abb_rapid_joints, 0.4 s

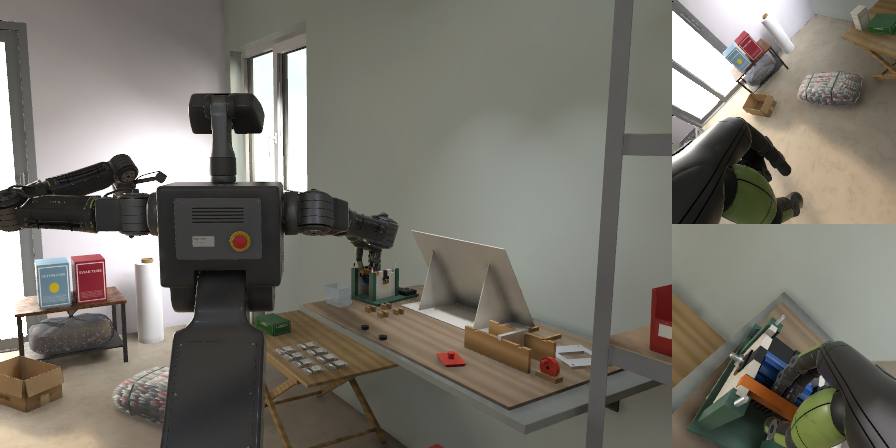R joints 68 41 -67 66 35 -81 77, 632 -407 120, 0 -3 -100, 60 -80 2, 20, tips 15 28 125, 24 63 124, 6 63 124, -10 41 62, -22 40 55. L joints 86 88 -56 144 78 -97 71, 330 330 309, 0 0 -100, -94 -34 -1, 9, tips 15 -29 124, 15 -64 125, 7 -44 74, -10 -40 66, -22 -39 60. Torso joints 422. Base. Camera -1374 -224 571, 99 -3 -14, -3 -100 0
T_ROB_R: MoveAbsJ [68.4,41.3,-67.1,65.5,34.7,-81.3,76.8], vmax, fine, tool0;
T_ROB_R: g_MoveTo 20.1;
T_ROB_R: Set_thumb [15.3,28.3,124.6];
T_ROB_R: Set_index [23.8,63.5,124.1];
T_ROB_R: Set_middle [5.7,63.4,123.8];
T_ROB_R: Set_ring [-9.7,40.9,61.7];
T_ROB_R: Set_little [-21.9,39.8,55.2];
T_ROB_L: MoveAbsJ [86.0,88.2,-56.3,143.7,77.7,-97.2,70.8], vmax, fine, tool0;
T_ROB_L: g_MoveTo 9.5;
T_ROB_L: Set_thumb [15.1,-29.5,124.2];
T_ROB_L: Set_index [15.4,-64.1,125.4];
T_ROB_L: Set_middle [6.6,-43.9,74.3];
T_ROB_L: Set_ring [-10.2,-40.0,65.6];
T_ROB_L: Set_little [-21.7,-38.9,59.5];
Set_torso [422.1];
Set_base [0.0,0.0,0.0];

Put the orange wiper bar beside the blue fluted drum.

T_ROB_R: MoveAbsJ [70.6,42.1,-66.0,67.0,35.6,-84.3,75.1], vmax, fine, tool0;
T_ROB_R: g_MoveTo 24.9;
T_ROB_R: Set_thumb [15.3,28.8,124.6];
T_ROB_R: Set_index [23.3,68.6,125.1];
T_ROB_R: Set_middle [6.5,67.9,125.7];
T_ROB_R: Set_ring [-10.2,41.6,63.9];
T_ROB_R: Set_little [-21.1,40.2,57.9];
T_ROB_L: MoveAbsJ [86.1,88.4,-56.3,143.9,77.8,-97.1,70.7], vmax, fine, tool0;
T_ROB_L: g_MoveTo 9.2;
T_ROB_L: Set_thumb [15.0,-29.7,124.1];
T_ROB_L: Set_index [15.4,-63.8,125.3];
T_ROB_L: Set_middle [6.6,-43.9,74.4];
T_ROB_L: Set_ring [-10.2,-39.9,65.7];
T_ROB_L: Set_little [-21.7,-39.7,58.7];
Set_base [0.0,-0.2,0.0];
